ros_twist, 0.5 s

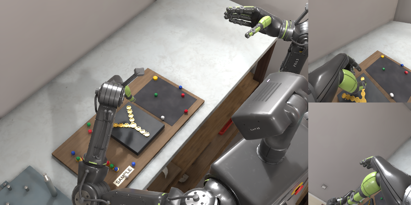R 368 -255 358, 30 95 6, 95 -30 7, 96, tips 15 -12 123, 21 106 124, 4 106 125, -13 107 122, -28 104 102. L 509 81 141, -8 -45 -89, -99 17 0, 17, tips 15 -25 124, 15 -69 125, 6 -44 74, -10 -40 66, -21 -39 60. Camera -157 536 1093, 48 -41 -78, -65 -76 0

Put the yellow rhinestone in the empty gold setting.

right_twist: {linear: {x: 0.000, y: 0.000, z: 0.000}, angular: {x: 0.00, y: 0.00, z: 0.00}}
right_gripper: {position: 0.096}
right_thumb: {thumb_x: 0.000, thumb_y: 0.000, thumb_z: 0.000}
right_index: {index_x: 0.000, index_y: 0.000, index_z: 0.000}
right_middle: {middle_x: 0.000, middle_y: 0.000, middle_z: 0.000}
right_ring: {ring_x: 0.000, ring_y: 0.000, ring_z: 0.000}
right_little: {little_x: 0.000, little_y: 0.000, little_z: 0.000}
left_twist: {linear: {x: 0.028, y: -0.108, z: -0.019}, angular: {x: 0.00, y: 0.00, z: 0.00}}
left_gripper: {position: 0.017}
left_thumb: {thumb_x: 0.000, thumb_y: 0.000, thumb_z: 0.000}
left_index: {index_x: 0.000, index_y: 0.000, index_z: 0.000}
left_middle: {middle_x: 0.000, middle_y: 0.000, middle_z: 0.000}
left_ring: {ring_x: 0.000, ring_y: 0.000, ring_z: 0.000}
left_little: {little_x: 0.000, little_y: 0.000, little_z: 0.000}
